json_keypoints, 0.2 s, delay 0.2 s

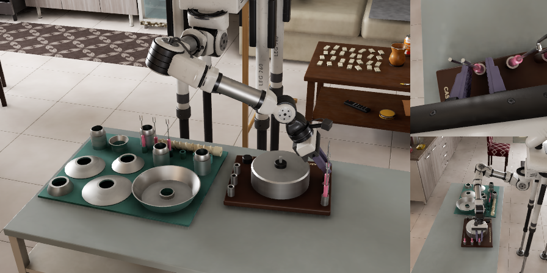R 537 449 73, -8 57 -82, 99 12 -1, 24. Base. Camera 1915 576 1024, -80 -29 -53, -32 95 -4
{"arm": {"points": [546.4, 380.9, 171.3, 515.6, 446.6, 73.4, 558.9, 451.8, 72.9]}, "base": [0.0, 0.0, 0.000]}

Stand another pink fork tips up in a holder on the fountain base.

{"arm": {"points": [548.2, 367.2, 189.1, 516.7, 432.9, 91.3, 559.9, 438.6, 90.9]}, "base": [-0.1, 0.1, 0.000]}
